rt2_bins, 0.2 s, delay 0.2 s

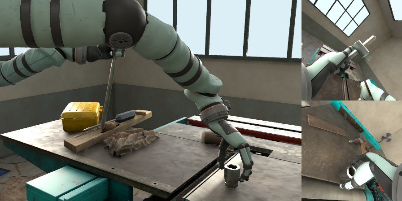R 496 -609 36, 0 0 -100, -40 -92 0, 56, tips 13 5 105, 18 74 106, 3 73 105. L 505 -299 292, 5 -100 -2, -99 -5 10, 0, tips 55 -81 67, 19 -38 47, 4 -38 45. Camera -136 -827 325, 80 57 -20, 58 -82 1

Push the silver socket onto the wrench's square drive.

0 129 128 128 128 128 128 109 128 129 128 128 126 128 128 126 128 128 128 128 128 128 128 255 128 128 128 128 128 128 128 128 128
